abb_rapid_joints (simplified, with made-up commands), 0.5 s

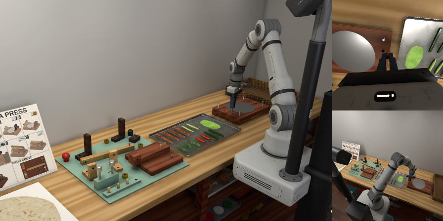R joints 30 34 105 1 41 -42, 514 -265 100, 0 1 -100, -20 98 1, 9. Torso joints 560. Base. Camera -606 1355 890, 66 -64 -40, -69 -73 4
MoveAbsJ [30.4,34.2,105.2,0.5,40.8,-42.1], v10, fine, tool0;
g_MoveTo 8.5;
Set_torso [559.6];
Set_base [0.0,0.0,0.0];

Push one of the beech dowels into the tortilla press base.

MoveAbsJ [32.0,36.7,102.5,0.1,40.7,-43.4], v50, fine, tool0;
g_MoveTo 0.0;
Set_base [0.1,0.0,0.0];
